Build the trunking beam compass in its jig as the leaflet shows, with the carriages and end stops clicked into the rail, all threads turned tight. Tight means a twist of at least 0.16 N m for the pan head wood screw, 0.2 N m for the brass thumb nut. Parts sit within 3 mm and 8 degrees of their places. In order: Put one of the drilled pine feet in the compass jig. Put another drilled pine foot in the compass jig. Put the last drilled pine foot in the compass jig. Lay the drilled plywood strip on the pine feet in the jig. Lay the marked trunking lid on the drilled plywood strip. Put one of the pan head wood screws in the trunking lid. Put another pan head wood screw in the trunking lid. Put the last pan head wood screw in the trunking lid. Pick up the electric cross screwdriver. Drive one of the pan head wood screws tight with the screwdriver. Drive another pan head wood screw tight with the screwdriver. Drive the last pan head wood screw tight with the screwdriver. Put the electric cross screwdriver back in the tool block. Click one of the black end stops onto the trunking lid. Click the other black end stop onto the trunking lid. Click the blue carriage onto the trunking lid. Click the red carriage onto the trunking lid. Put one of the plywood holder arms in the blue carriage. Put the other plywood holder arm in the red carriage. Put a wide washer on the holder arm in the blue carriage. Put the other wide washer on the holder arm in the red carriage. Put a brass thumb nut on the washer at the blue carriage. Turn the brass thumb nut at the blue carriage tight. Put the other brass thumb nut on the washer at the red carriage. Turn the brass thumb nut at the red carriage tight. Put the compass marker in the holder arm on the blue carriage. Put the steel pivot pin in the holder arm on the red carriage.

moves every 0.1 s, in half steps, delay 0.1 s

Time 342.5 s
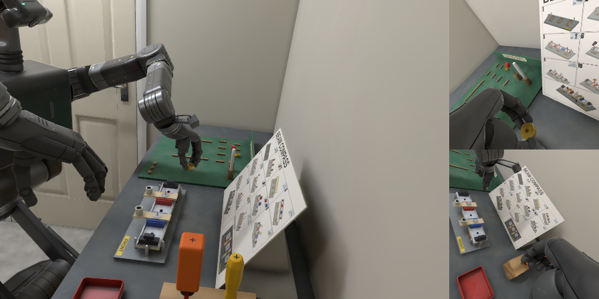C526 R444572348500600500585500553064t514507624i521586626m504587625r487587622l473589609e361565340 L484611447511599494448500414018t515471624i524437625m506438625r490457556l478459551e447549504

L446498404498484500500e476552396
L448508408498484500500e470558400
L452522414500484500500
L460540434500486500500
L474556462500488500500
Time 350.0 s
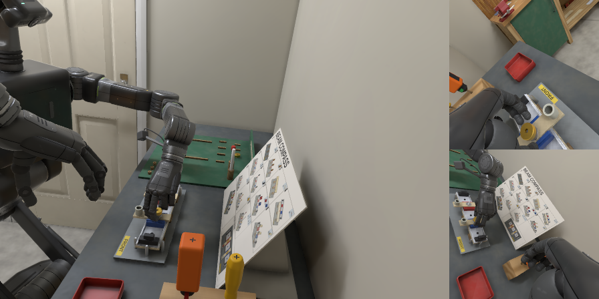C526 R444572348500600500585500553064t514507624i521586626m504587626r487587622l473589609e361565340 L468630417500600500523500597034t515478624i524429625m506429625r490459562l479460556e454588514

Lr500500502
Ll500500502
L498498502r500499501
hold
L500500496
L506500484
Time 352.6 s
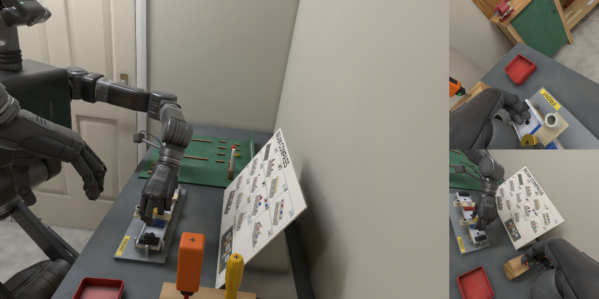C526 R443572349500600500585500553064t514507624i521586626m504587626r487587622l473589609e361565340 L467631413500600500523500597042t523486625i524429625m506429625r490460566l478460559e454588510

L506496478t492491499
L488496478t497493499
L478496484t503496500
L472498490t505498501
L472498500t507499501
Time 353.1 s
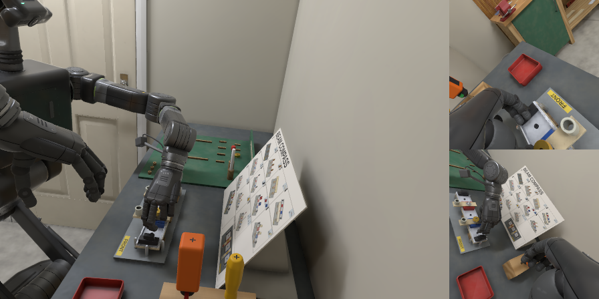C526 R444572348500600500585500553064t514507624i521586626m504587625r487587622l473589609e361565340 L468631407500600500523500597034t509478624i524429625m506429625r490460566l478460559e453588504

L470500512t508500501
L474500524t509503501
L482502534t509506501e508496530
L496502534t506508501
L508500526500498500500t502508501
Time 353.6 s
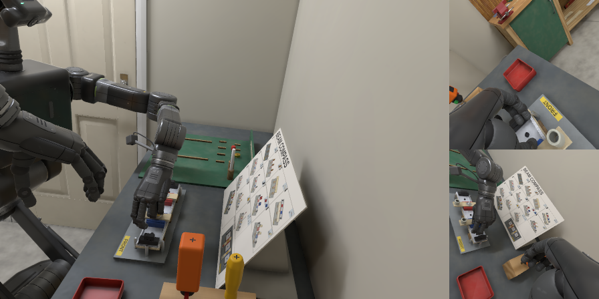C526 R443572348500600500585500553064t514507624i521586626m504587626r487587622l473589609e361565340 L462631410500600500524500597029t518473624i524429625m506429625r490460566l478460559e454587509

L518498514t500505500
L522500508t498503500
L526498500t495501500
L528498496
L528498490t491497500
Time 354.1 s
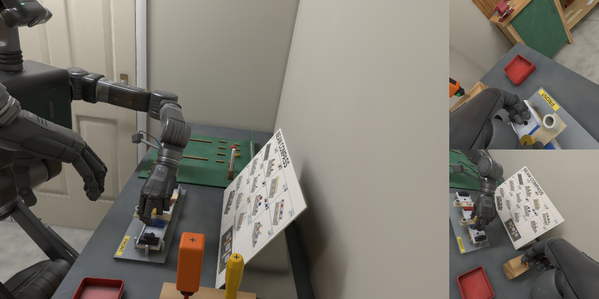C526 R444572348500600500585500553064t514507624i521586626m504587626r487587622l473589609e361565340 L466631413500600500523500597039t524483625i524429625m506429625r490460566l478460559e454587511

L520498484t490492499
L504498476t491489499
L488498474t495490499
L478496480t498492499
L472496490t501495499
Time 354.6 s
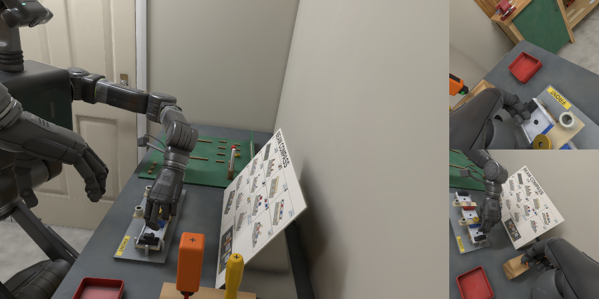C526 R444572348500600500585500553064t514507624i521586626m504587626r487587622l473589609e361565340 L470631409500600500523500597035t511478624i524429625m506429625r490460566l478460559e453588505

L470496502t503498500
L472498514t504500500
L478500524t504502501
L486502530t505505501
L498500532t504508502e504496526
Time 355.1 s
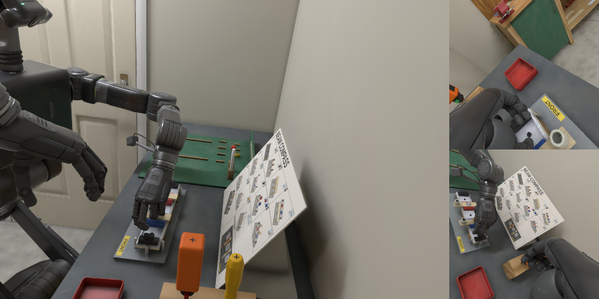C526 R444572348500600500585500553064t514507624i521586626m504587625r487587622l473589609e361565340 L463631409500600500523500597026t512470623i524429625m506429625r490460566l478460559e453588507

L508500526t502510502
L518500518t500511502
L526502510t497510501
L532500502t495509500
L534498496t492506500
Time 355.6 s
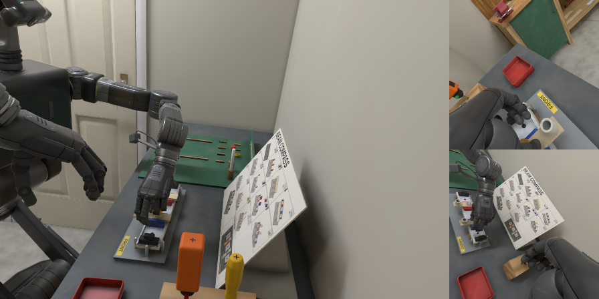C526 R444572348500600500585500553064t514507624i521586626m504587625r487587622l473589609e361565340 L464631413500600500523500597034t522477625i524429625m506429625r490460566l478460559e454587511

L530498490t490501500
L518498482t489494499
L504498478t494492499
L490498478t497493499
L480496484t500494499
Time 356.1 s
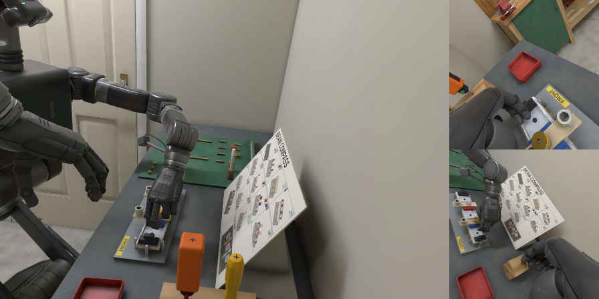C526 R444572348500600500585500553064t514507624i521586626m504587626r487587622l473589609e361565340 L470631410500600500523500597039t511483624i524429625m506429625r490460566l478460559e453588506

L472496490t503496500
L470498502t506497501
L470500512t507499501
L474500524t509502501
L484502532t509506501e506496530
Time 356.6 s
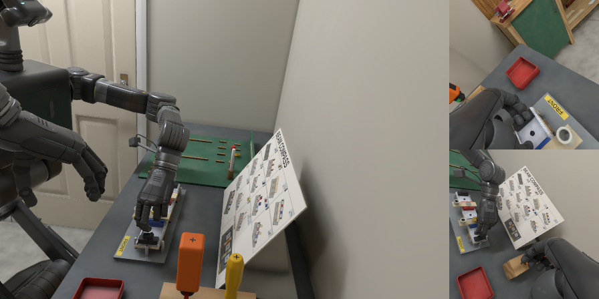C526 R444572348500600500585500553064t514507624i521586626m504587626r487587622l473589609e361565340 L464631407500600500523500597028t509472623i524429625m506429625r490460566l478460559e453587506

L498502534t507508501
L510500526t502508501
L518500522t499506501
L526498522t498503501
L526498520t496502500
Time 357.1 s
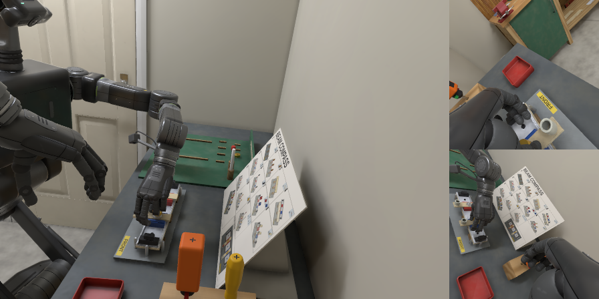C526 R444572349500600500585500553064t514507624i521586626m504587626r487587622l473589609e361565340 L464631414500600500523500597035t521479625i524429625m506429625r490460566l478460559e454587512

L514496512t495500500
Lt497498500
Lt498497500
L498498502
hold
L502498498
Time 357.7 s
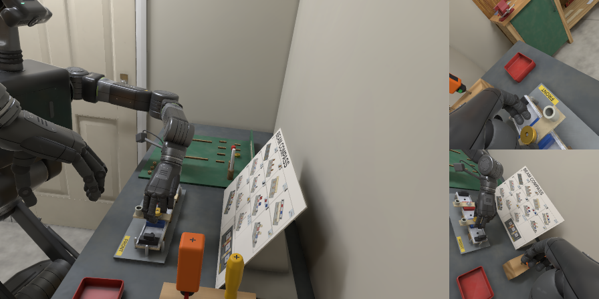C526 R444572348500600500585500553064t514507624i521586626m504587626r487587622l473589609e361565340 L467631416500600500523500597035t515479625i524429625m506429625r490460566l478460559e454588513

L504498494t499498499
L506498492
L504498492
L504496492t500495499
L502496490t500494499
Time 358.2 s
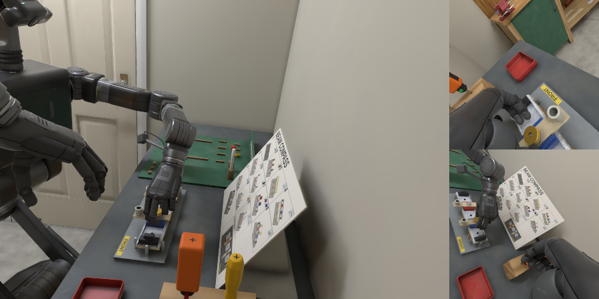C526 R444572348500600500585500553064t514507624i521586626m504587625r487587622l473589609e361565340 L469631414500600500523500597038t515481625i524429625m506429625r490460566l478460559e454588511

L500496488t500493499
L500498486t500491499
L500496486t501490499
L500496488t502490499
L496496490t503491499
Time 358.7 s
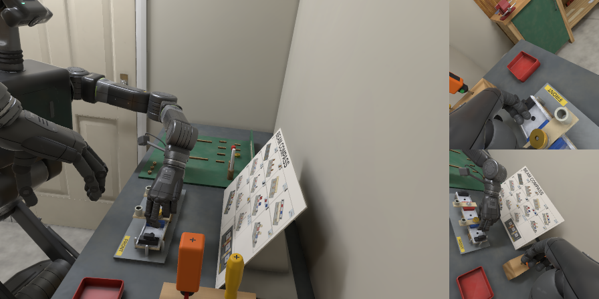C526 R444572348500600500585500553064t514507624i521586626m504587626r487587622l473589609e361565340 L470631411500600500523500597036t513480624i524429625m506429625r490460566l478460559e453588507

L494498492t503495499
L492498492t503497500
L490498492t504499500
L488498494t504501501
L488498496t504503501
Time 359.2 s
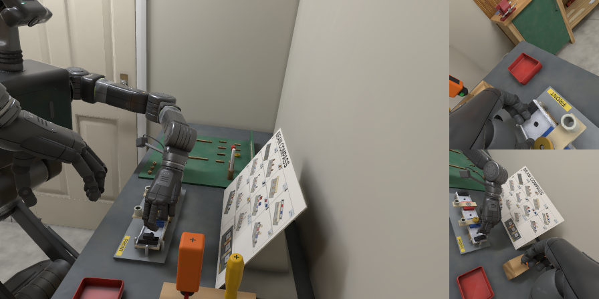C526 R444572348500600500585500553064t514507624i521586626m504587626r487587622l473589609e360565340 L469631408500600500523500597028t514472623i524429625m506429625r490460566l478460559e453587504

L486498500t504504501
L484500502t504504501
L484500504t505504501
L484500504t506506501
L484500508t506507501
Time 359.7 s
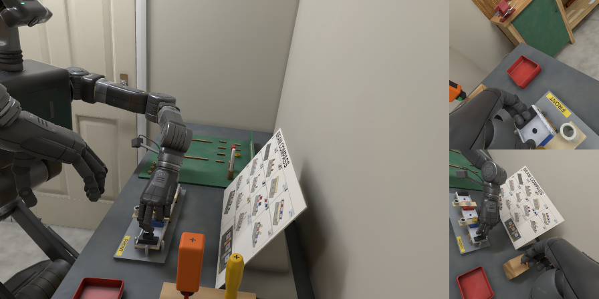C526 R444572348500600500585500553064t514507624i521586626m504587626r487587622l473589609e360565340 L466631407500600500523500597029t513473624i524429625m506429625r490460566l478460559e453587504

L486500512t506508501
L490502516t505509501
L492502516t503510501
L494500514t499509501
L496500516
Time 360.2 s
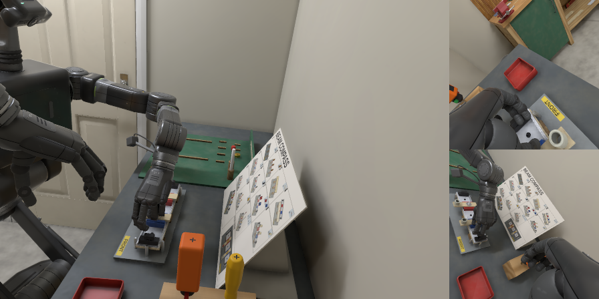C526 R444572348500600500585500553064t514507624i521586626m504587626r487587622l473589609e361565340 L463631408500600500523500597032t520476624i524429625m506429625r490460566l478460559e453588507

L498500516t496507500
L500500518t495506500e504494512
L500500518t494505500
L504500518
L508498514t495502500
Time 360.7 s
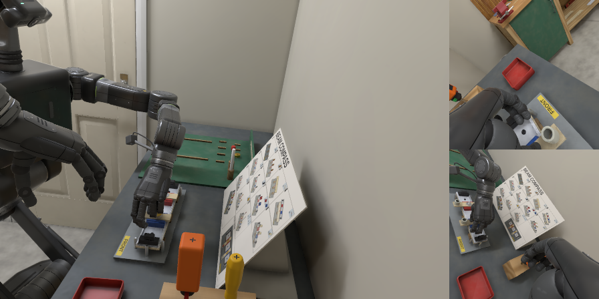C526 R444572348500600500585500553064t514507624i521586626m504587626r487587622l473589609e361565340 L462631412500600500523500597038t517482625i524429625m506429625r490460566l478460559e454587511

L510498512t495500500
L512498508t495499500
L514498506t494498500
L516498504t493498499
L518498504t492497499
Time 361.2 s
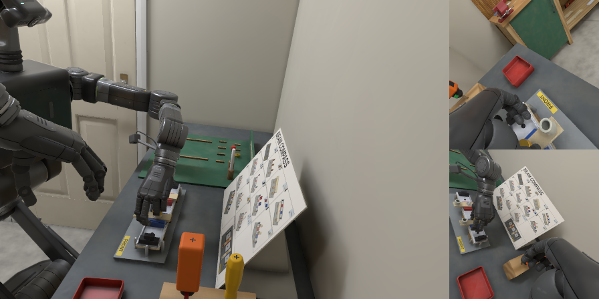C526 R443572348500600500585500553064t514507624i521586626m504587626r487587622l473589609e361565340 L464631413500600500522500597038t519482625i524429625m506429625r490460566l478460559e454587511

L518498502t491496499
L516498498t491493499
L514498494t491490498
L510496492t494488498
L508496492t498488498
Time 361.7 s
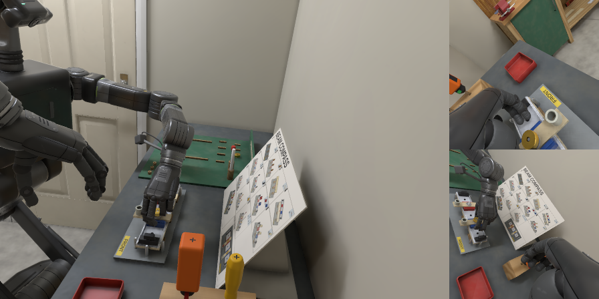C526 R444572348500600500585500553064t514507624i521586626m504587626r487587622l473589609e361565340 L468632414500600500522500597041t511485625i524429625m506429625r490460566l478460559e454588510

L504496492t503491499
L504496492t505493500
L502496492t506496500
L500498492t506498500
L496498492t506499500
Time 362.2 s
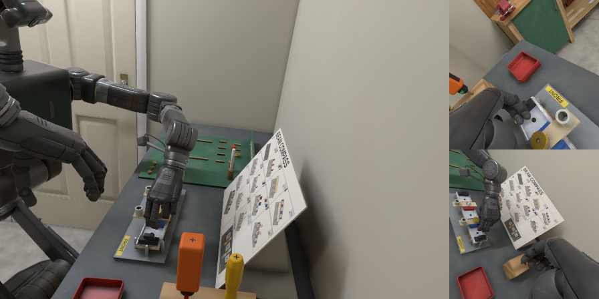C526 R444572348500600500585500553064t514507624i521586626m504587626r487587622l473589609e361565340 L470631411500600500523500597030t510473623i524429625m506429625r490460566l478460559e453588507

L492498492t505501501
L490498492t505502501
L490498494t504503501
L490498496500500500500t504503501
L486498498
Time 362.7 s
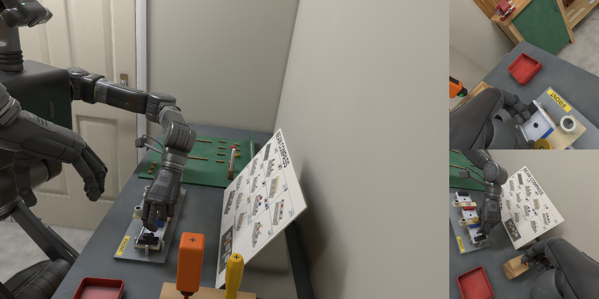C526 R444572348500600500585500553064t514507624i521586626m504587626r487587622l473589609e361565340 L469631408500600500523500597031t514475624i524429625m506429625r490460566l478460559e453588505

L484500500t505502501
L482500502t506502500
L484500504t506504500
L484500508t507505500
L488500512t506507501
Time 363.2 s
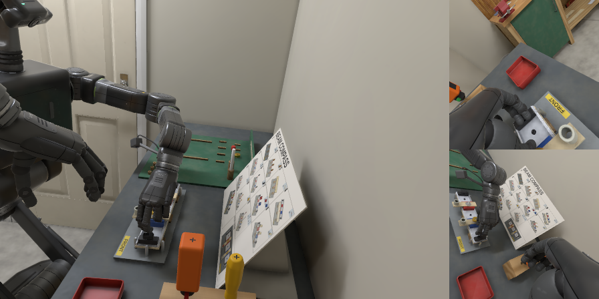C526 R444572348500600500585500553064t514507624i521586626m504587626r487587622l473589609e361565340 L466631407500600500523500597029t514473624i524429625m506429625r490460566l478460559e453587504

L490502514t505508501
L492502514t502509501
L492502514t500509501
L496500516t498508501
L498500518t497507501e502496516
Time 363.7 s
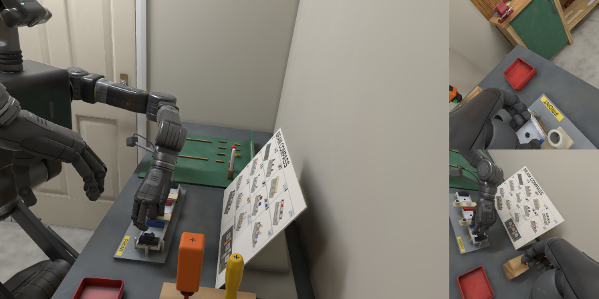C526 R444572348500600500585500553064t514507624i521586626m504587626r487587622l473589609e361565340 L463631408500600500523500597033t520477624i524429625m506429625r490460566l478460559e453588507

L500498518t496506501e502494514
L500498518t495504501
L504500516t494503500
L506500514t495500500
L508498512t495499499
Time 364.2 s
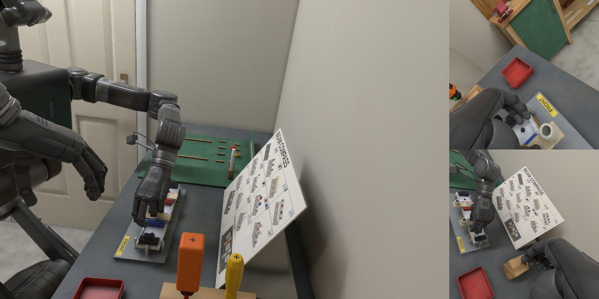C526 R444572348500600500585500553064t514507624i521586626m504587625r487587622l473589609e361565340 L462631412500600500523500597038t518482625i524429625m506429625r490460566l478460559e454587510

L512498510t494499499
L514498506t494499499
L516498504t493500500
L518498504t491499500
L518500502t490499500
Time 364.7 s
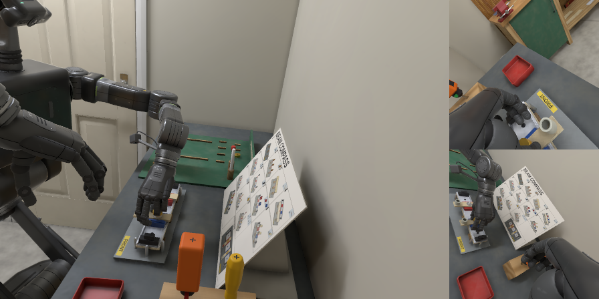C526 R443572348500600500585500553064t514507624i521586626m504587626r487587622l473589609e361565340 L464631413500600501523500597036t520480624i524429625m506429625r490460566l478460559e454587511

L518498498t489496499
L516498494t489493498
L512496492t492490498
L508496492t497489498
L504496494t502491499
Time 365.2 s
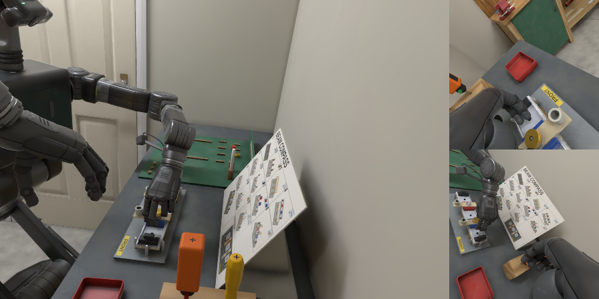C526 R444572348500600500585500553064t514507624i521586626m504587626r487587622l473589609e361565340 L469632413500600500522500597038t508482624i524429625m506429625r490460566l478460559e454588509

L504498494t504492499
L504498492t505495500
L502498492t506497500
L496498492t506499501
L492496492t505501501
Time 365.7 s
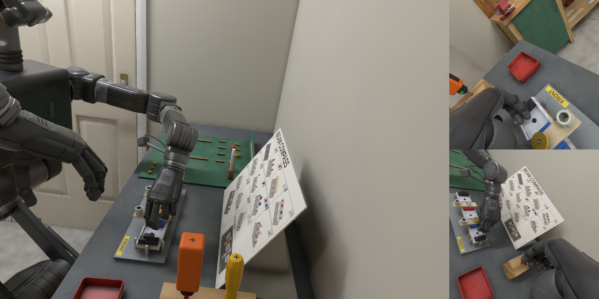C526 R444572348500600500585500553064t514507624i521586626m504587626r487587622l473589609e361565340 L470632410500600500523500597029t511473623i524429625m506429625r490460566l478460559e453588506

L490496492t505502501
L490498492t505502501
L488500494t505502500
L486500496t506501500
L484500500
